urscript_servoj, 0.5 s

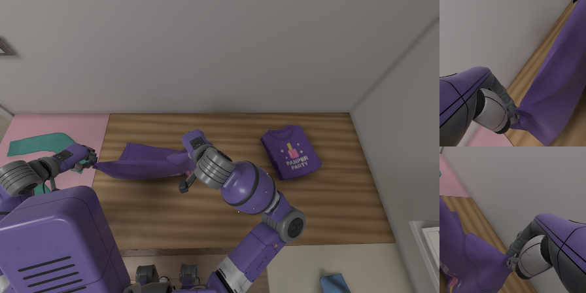R joints 123 53 -41 118 79 -96 30, 501 -172 288, 21 0 -98, 87 47 18, 0, tips 15 48 121, 20 60 126, 4 57 125, -12 51 122. L joints 99 57 -31 125 73 -91 25, 505 193 193, 16 0 -99, -87 48 -14, 0, tips 16 -47 121, 17 -59 125, 4 -54 124, -12 -52 122. Torso joints 282. Base. Camera 203 -227 903, 46 -3 -89, -2 -100 3
servoj([2.1523, 0.9176, -0.7228, 2.0651, 1.3800, -1.6701, 0.5157]) # right
rq_move(255) # right
set_thumb([0.015, 0.048, 0.121]) # right
set_index([0.020, 0.060, 0.126]) # right
set_middle([0.004, 0.057, 0.125]) # right
set_ring([-0.012, 0.051, 0.122]) # right
servoj([1.7340, 0.9868, -0.5371, 2.1795, 1.2656, -1.5811, 0.4305]) # left
rq_move(255) # left
set_thumb([0.016, -0.047, 0.121]) # left
set_index([0.017, -0.059, 0.125]) # left
set_middle([0.004, -0.054, 0.124]) # left
set_ring([-0.012, -0.052, 0.122]) # left
set_torso([0.282])
set_base([0.000, 0.000, 0.0000])

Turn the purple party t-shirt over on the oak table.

servoj([2.1479, 0.8907, -0.7391, 1.9841, 1.3463, -1.6486, 0.4531]) # right
set_thumb([0.019, 0.070, 0.109]) # right
set_index([0.020, 0.037, 0.116]) # right
set_middle([0.005, 0.047, 0.120]) # right
set_ring([-0.012, 0.052, 0.122]) # right
servoj([1.7602, 0.9307, -0.5725, 2.0993, 1.2242, -1.5776, 0.3916]) # left
set_thumb([0.020, -0.069, 0.109]) # left
set_index([0.019, -0.038, 0.116]) # left
set_middle([0.005, -0.048, 0.121]) # left
set_base([-0.021, 0.004, -0.0018])
